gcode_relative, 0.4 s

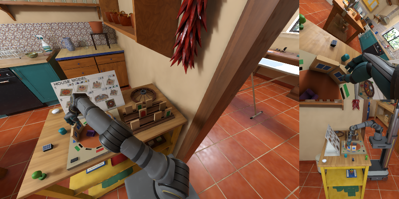R 546 374 97, 0 -1 -100, 46 89 -1, 16, tips 13 27 106, 19 55 106, 4 55 106. Base. Camera 16 123 613, 68 -33 -65, -43 -90 0

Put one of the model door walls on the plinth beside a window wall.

G91 G1 X2.5 Y-61.2 Z32.8 A0.4 B-0.3 C-9.0 S29.0
M100 (thumb) 0.0 -1.4 0.0
M100 (index) -1.0 0.9 -1.0
M100 (middle) 0.0 -0.5 -1.0
